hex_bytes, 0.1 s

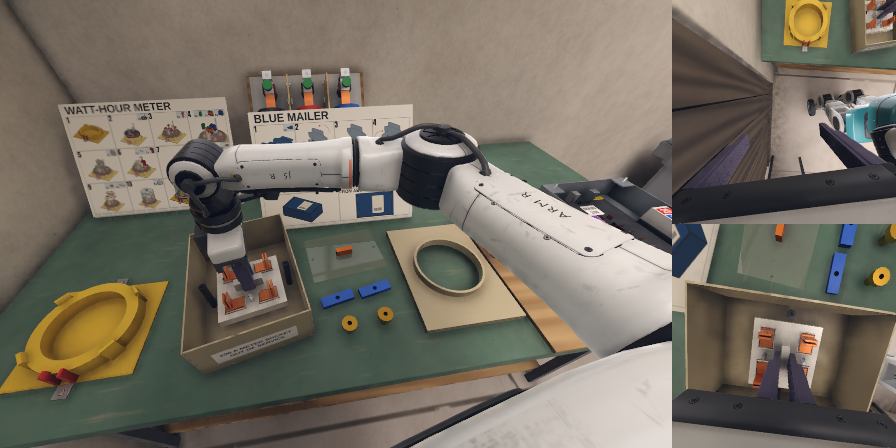R -179 435 286, 0 100 -1, 35 -1 -94, 14. L -499 79 -192, 0 100 0, 94 0 34, 128. Base. Head -20 44. Camera 492, 0 69 72, 100 0 0

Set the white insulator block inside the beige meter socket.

8047F9824800800800FFF800800800800800800000800800800800800
